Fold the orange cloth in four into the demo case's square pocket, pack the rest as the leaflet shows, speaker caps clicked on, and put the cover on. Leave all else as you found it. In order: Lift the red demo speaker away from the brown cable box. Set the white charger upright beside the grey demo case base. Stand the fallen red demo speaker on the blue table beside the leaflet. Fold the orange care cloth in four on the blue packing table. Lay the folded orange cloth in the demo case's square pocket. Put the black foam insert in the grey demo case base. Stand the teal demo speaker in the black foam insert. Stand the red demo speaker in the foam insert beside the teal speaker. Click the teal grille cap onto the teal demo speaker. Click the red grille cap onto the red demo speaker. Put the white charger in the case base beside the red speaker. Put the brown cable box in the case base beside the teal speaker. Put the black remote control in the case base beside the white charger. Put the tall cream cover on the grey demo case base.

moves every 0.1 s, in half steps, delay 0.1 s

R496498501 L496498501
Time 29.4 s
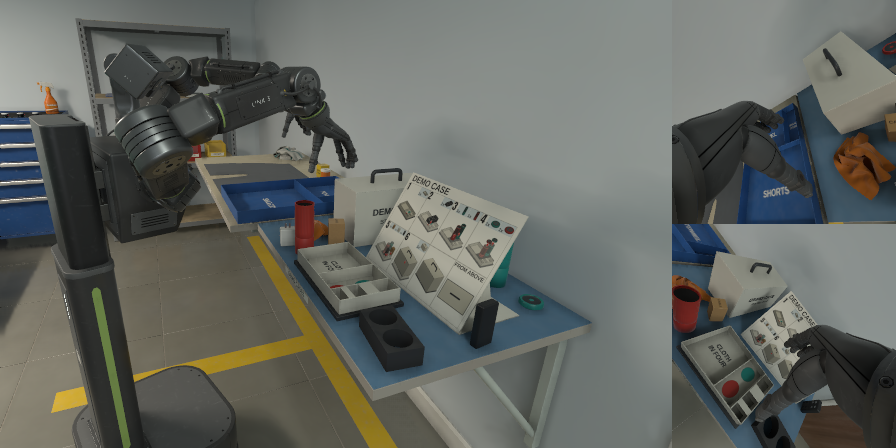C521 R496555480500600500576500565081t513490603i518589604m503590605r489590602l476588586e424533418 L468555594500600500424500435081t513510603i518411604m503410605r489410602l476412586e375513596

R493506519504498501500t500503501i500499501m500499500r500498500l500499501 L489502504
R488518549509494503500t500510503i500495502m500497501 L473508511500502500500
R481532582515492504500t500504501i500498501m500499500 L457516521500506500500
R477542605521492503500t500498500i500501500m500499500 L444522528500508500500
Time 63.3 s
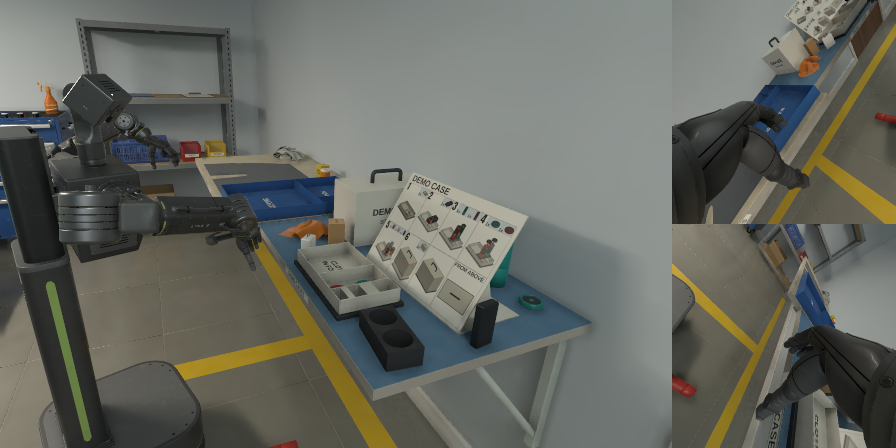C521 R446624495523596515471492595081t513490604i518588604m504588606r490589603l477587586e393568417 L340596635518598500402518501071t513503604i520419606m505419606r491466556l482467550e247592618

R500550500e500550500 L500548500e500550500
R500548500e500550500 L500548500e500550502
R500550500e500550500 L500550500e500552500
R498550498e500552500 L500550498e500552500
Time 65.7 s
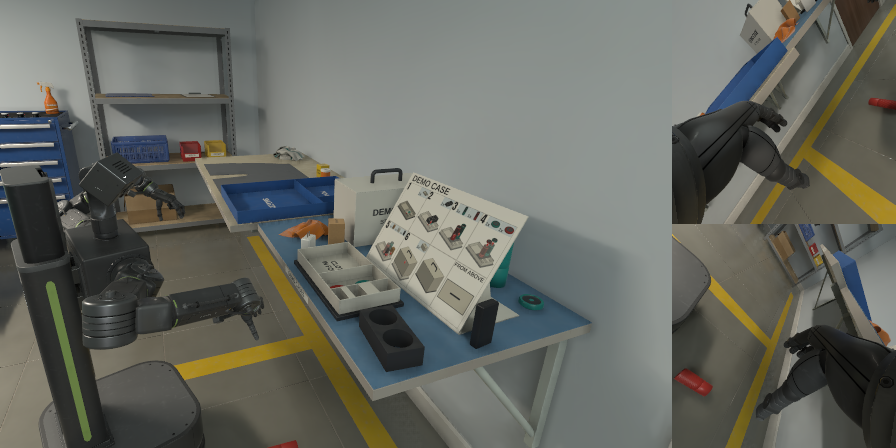C521 R446675495523596515471492595081t513490604i518588604m504588606r490589603l477587586e393618417 L340648635518598500402518501071t513503604i520419606m505419606r491466556l482467550e247642618

R500552500e500554500 L500552500e500554500
R500552500e500554500 L500552500e500554500
R500554500e500554500 L498554500e500554500
R500554498e500556500 L498554500e500556500
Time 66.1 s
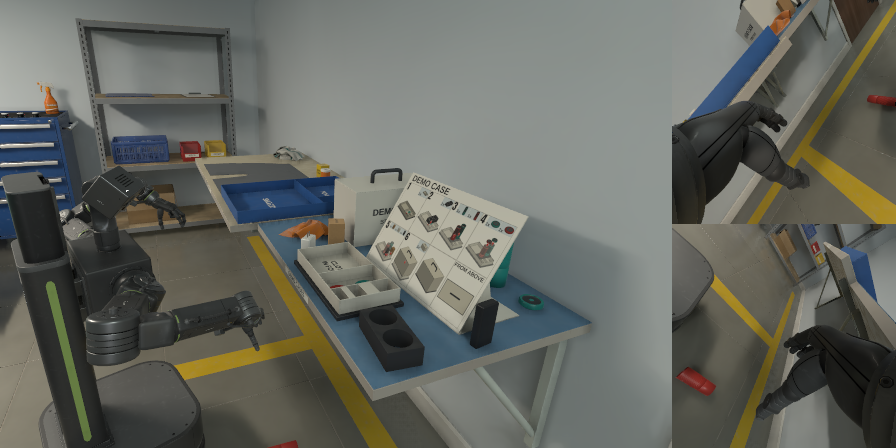C521 R446685495523596515471492595081t513490604i518588604m504588606r490589603l477587586e393628417 L340657635518598500402518501071t513503604i520419606m505419606r491466556l482467550e247651618

R498554498e500554500 L498554500e500554500
R498550500e500550500 L500550500e500550500
R498548500e500548500 L500548500e500548500
R500544500e500548500 L500544500e502548502
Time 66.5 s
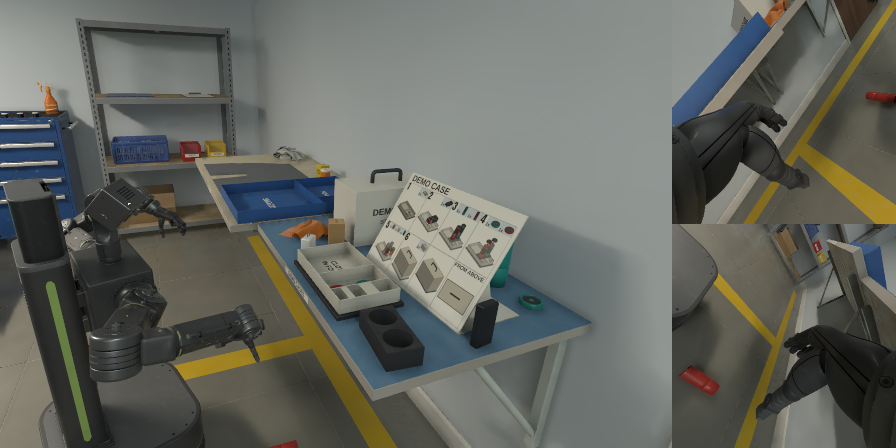C521 R445694495523596515471492595081t513490604i518588604m504588606r490589603l477587586e393637417 L340666635518598500402518501071t513503604i520419606m505419606r491466556l482467550e247661618

R500540500e498548500 L500538500e503548504
R500532500e498542500 L500532498e505542505
R500524500e498530500 L500524498e503532504
R500514498e500518500 L500514500e500518502
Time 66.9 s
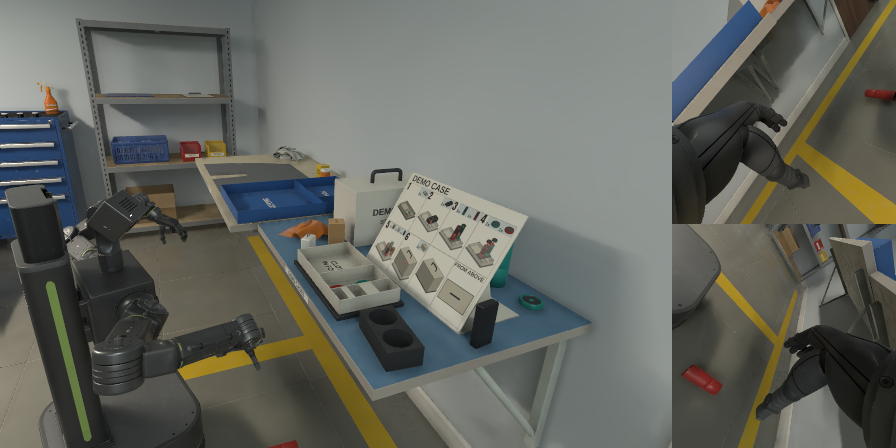C521 R446700496523596515471492595081t513490604i518588604m504588606r490589603l477587586e393645417 L340673635518598500402518501071t513503604i520419606m505419606r491466556l482467550e247669619

L500508500
hold
hold
hold
R507530519492500499500
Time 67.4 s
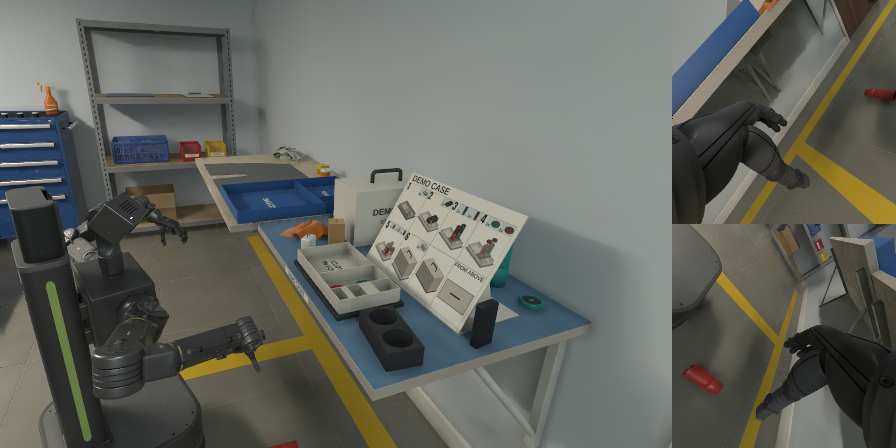C521 R446702495523596515471492595081t513490604i518588604m504588606r490589603l477587586e393647417 L340674635518598500402518501071t513503604i520419606m505419606r491466556l482467550e247671619

R515560538482500501500
R522592555472498503500
R523608561468498501500
R517618564470498501500
